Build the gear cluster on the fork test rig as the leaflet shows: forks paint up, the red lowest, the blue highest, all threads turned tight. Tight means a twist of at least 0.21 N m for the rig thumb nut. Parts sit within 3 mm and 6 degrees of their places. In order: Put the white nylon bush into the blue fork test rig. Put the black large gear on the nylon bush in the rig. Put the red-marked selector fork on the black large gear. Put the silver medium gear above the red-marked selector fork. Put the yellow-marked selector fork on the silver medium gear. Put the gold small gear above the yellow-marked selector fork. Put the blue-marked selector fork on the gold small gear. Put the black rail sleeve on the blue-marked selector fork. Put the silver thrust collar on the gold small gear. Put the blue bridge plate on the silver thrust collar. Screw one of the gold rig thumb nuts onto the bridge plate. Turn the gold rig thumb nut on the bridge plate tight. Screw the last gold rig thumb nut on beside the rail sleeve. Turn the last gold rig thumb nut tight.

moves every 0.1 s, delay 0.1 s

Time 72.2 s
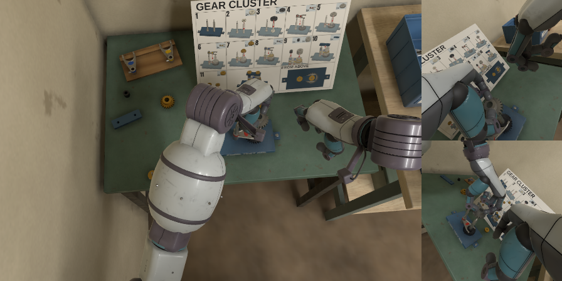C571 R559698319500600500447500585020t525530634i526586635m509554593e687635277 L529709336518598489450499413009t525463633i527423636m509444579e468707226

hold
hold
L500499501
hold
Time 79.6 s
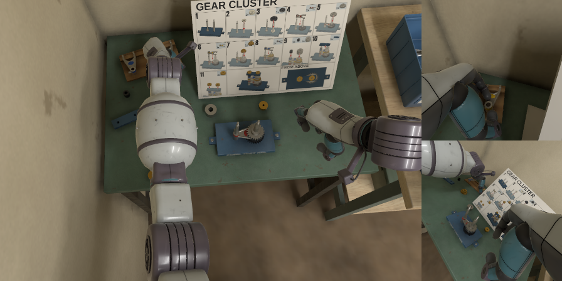C571 R559698319500600500447500585020t525530634i526586635m509554593e687635277 L467744404528591531573501431015t524467634i526418634m508446593e482683254

L499500500i499496503
hold
hold
hold
Lt500498500i500501500
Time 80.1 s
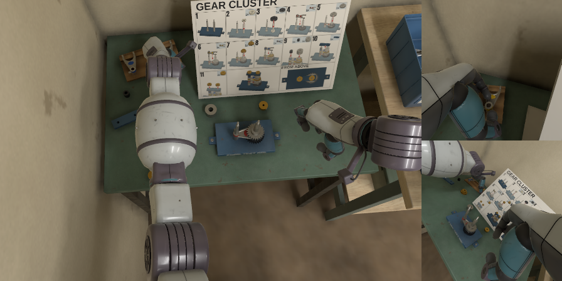C571 R559698319500600500447500585020t525530634i526586635m509554593e687635277 L467744404529591531573501431015t524467634i525416636m508446593e481683254

L499502500t500495500i501506500
hold
Li501506500
Li501505500
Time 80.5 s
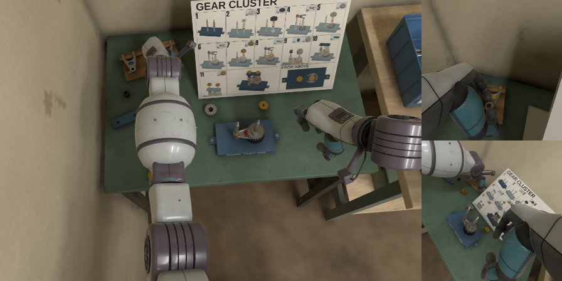C571 R559698319500600500447500585020t525530634i526586635m509554593e687635277 L467744404529591531573501431008t524462634i526422636m508446593e481683254

Lt500499500i501505500
Lt500498500i500505500
Lt500497500i499500500
Lt500499499i500502499
Lt500494497i501506497m500500497
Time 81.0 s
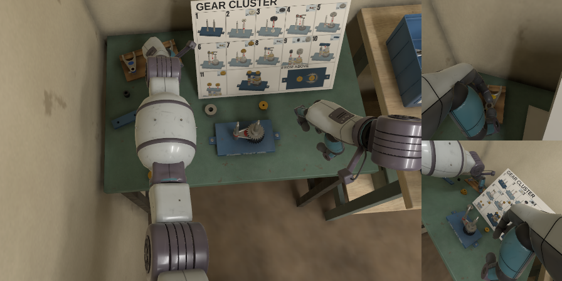C571 R559698319500600500447500585020t525530634i526586635m509554593e687635277 L467744404529591531573500431004t524461634i527426636m508446593e481683254

Lt501490495i502511495m500501496
Lt501493496i502508496m500500496
Lt501497498i501504498m500500496
L501498501m500500496
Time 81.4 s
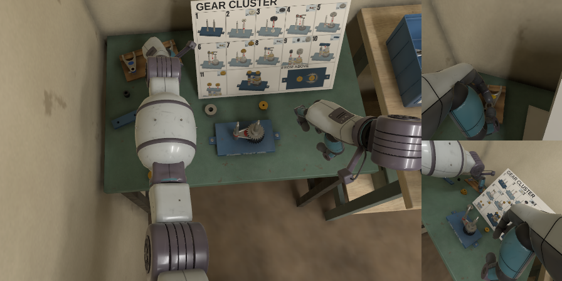C571 R559698319500600500447500585020t525530634i526586635m509554593e687635277 L467744404529591531573500431002t525460633i527428635m508446589e481683254

L501496501500500501500m500500496
L501492501t500494499i500505498m501500496
L501491500
L500489500m500500496
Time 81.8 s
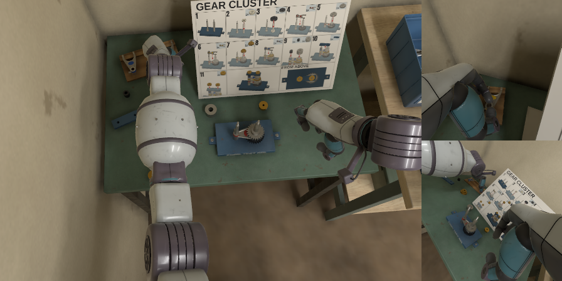C571 R559698319500600500447500585020t525530634i526586635m509554593e687635277 L467742404528591531573501431003t524460633i527428635m509446583e481683254

L500489500
L500492500t501494498i502507497m500499497
L500494500t501493497i502509496
Lt501491496i502510495m500499499
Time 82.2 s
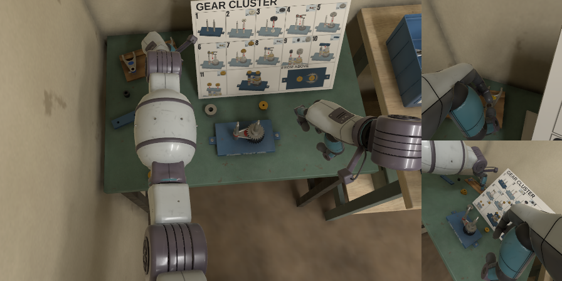C571 R559697319500600500447500585020t525530634i526586635m509554593e687635277 L467738404528591531573501431002t524459633i527428635m509445580e481683253

L500499500t501490496i501510495
Lt502489495i502511494
Lt502488495i502512494
L500498499i502512493
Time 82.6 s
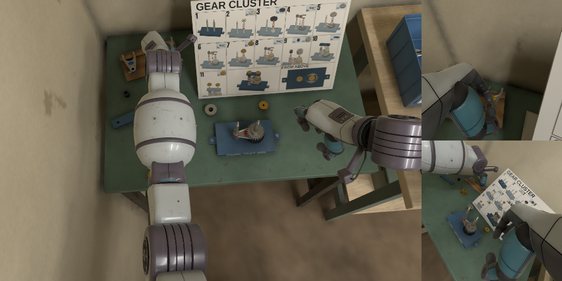C571 R559698319500600500447500585020t525530634i526586635m509554593e687635277 L467737404528591531573501431003t524459633i528428636m509445579e480683253

L499488491501501500500
L498476482501503500500
R500500499 L497466471501506500500
L497459464501507500500e470524468
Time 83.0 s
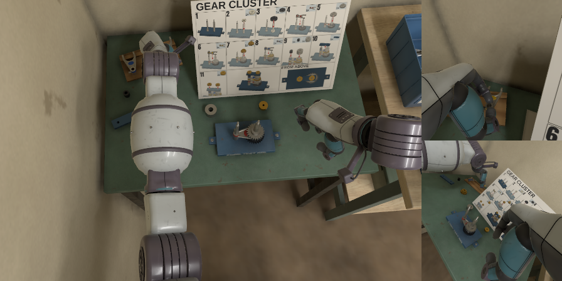C571 R559698319500600500447500585020t525530634i526586635m509554593e687635277 L467731399528591531571502429003t524459633i527428636m509445579e478688249

L498457460501508499500e458516466
L500458459500509499500e458510468
L506462458500513499500e465509470
L516468458500517499500e473509471
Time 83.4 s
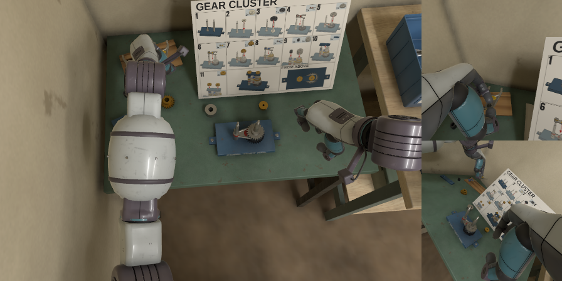C571 R559697319500600500447500585020t525530634i526586635m508554593e688635277 L467714383531590530563504422003t524459633i527428636m509445579e463696235

L527477460500521498500e479508474
L537483463501524498500e484506479
L544493467501526498500
L548499470500527499500
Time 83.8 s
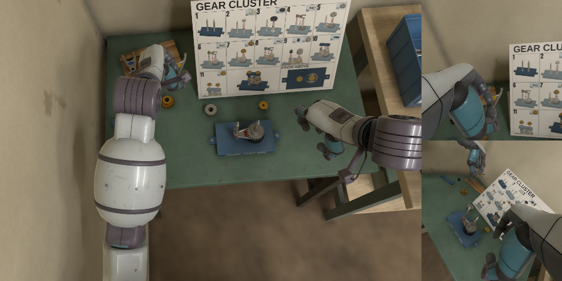C571 R559698319500600500447500585020t525530634i526586635m509554593e688635277 L479705366539590520537505407003t524459633i527428636m509445579e454700224

L550501472500527498500
L548501474500528498500
L541502476500529498500
L534500479500530498500
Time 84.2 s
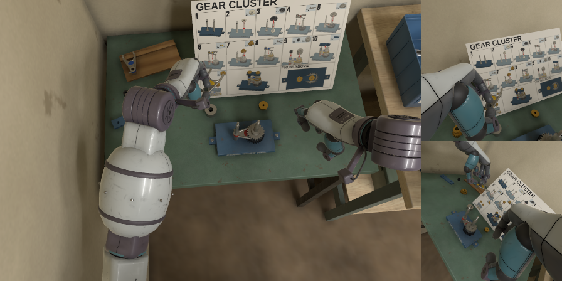C571 R559698319500600500447500585020t525530634i526586635m509554593e688635277 L499706353544590505499505400003t524459633i527428636m509445579e452702220

L526500482500531498500
L521501485500532498500
L517501487500531498500
L515501488499531498500
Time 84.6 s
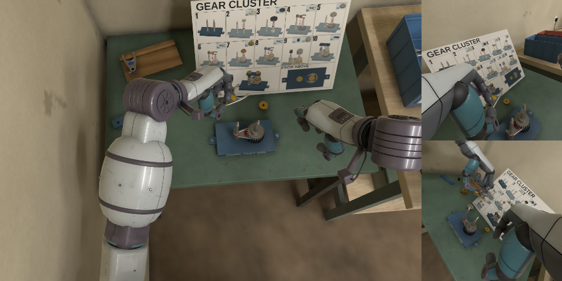C571 R559698319500600500447500585020t525530634i526586635m509554593e687635277 L509706345543589486457506410003t524459633i527428636m509445579e452699224

L514501488499531499500
L513501489500529499500
L510500492500523499500
L506500494499516500500
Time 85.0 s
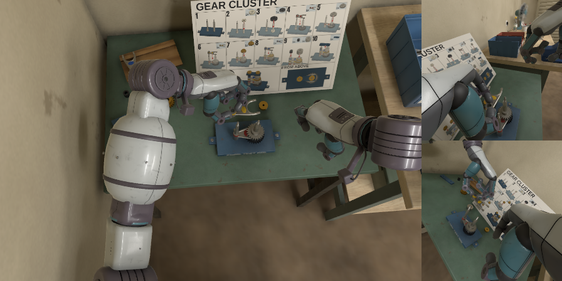C571 R559698319500600500447500585020t525530634i526586635m508554593e687635277 L514707339534589469424507435003t524459633i527428636m509445579e455693233

L503499497499509500500
L501500499
hold
hold
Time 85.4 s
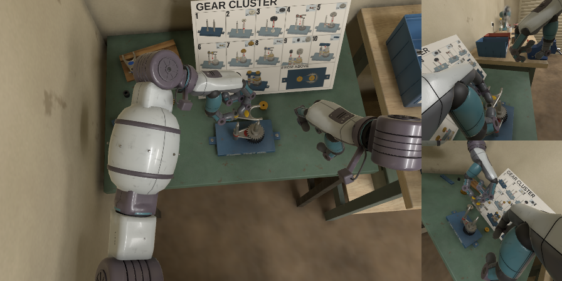C571 R559698319500600500447500585020t525530634i526586635m509554593e687635277 L515707338531588465418506444003t524459633i527428636m509445579e458690237

L502501499
L504504497500501500500
L506506495
L506507495500502499500
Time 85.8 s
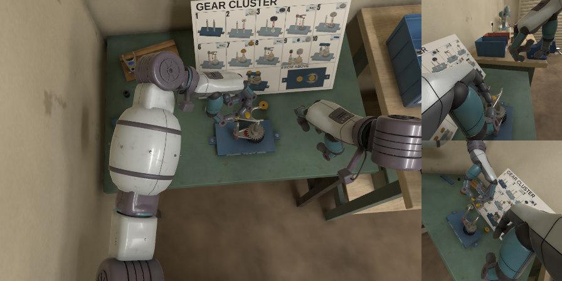C571 R559698319500600500447500585020t525530634i526586635m509554593e687635277 L516708337531588465417506444003t524459633i527428636m509445579e458690237

L504506496
L501506498
L500504500
L500503500
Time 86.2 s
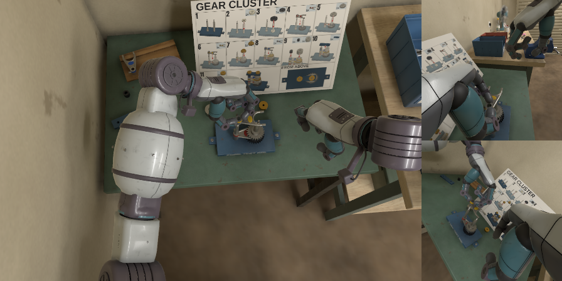C571 R559698319500600500447500585020t525530634i526586635m509554593e687635277 L518711335531588464417507445003t524459633i527428636m509445579e459692236

hold
hold
hold
L500502500
L500504501
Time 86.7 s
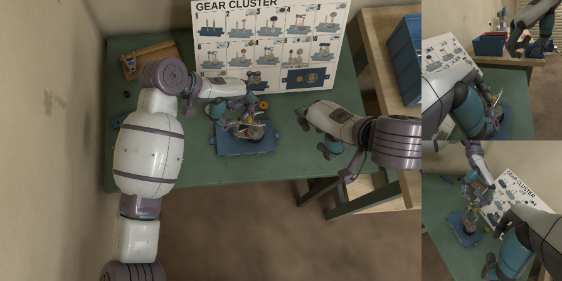C571 R559698319500600500447500585020t525530634i526586635m509554593e687635277 L518711335531588464417507445003t524459633i527428636m509445579e459692236

L500507501
L500507500
L500508500
L500508500
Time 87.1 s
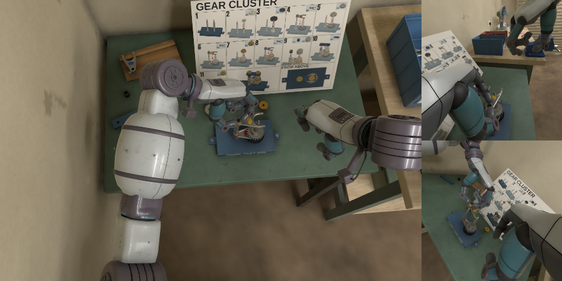C571 R559698319500600500447500585020t525530634i526586635m508554593e687635277 L518714336531588464416507445003t524459633i527428636m509445579e459693236

L500506500
L500504499
L500502500501500500500
hold
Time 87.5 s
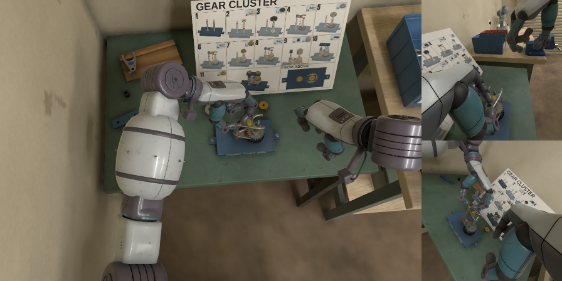C571 R559698319500600500447500585020t525530634i526586635m509554593e687635277 L518716336531588464417507445003t524459633i527428636m509445579e460694235

hold
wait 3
L499500499
hold
hold
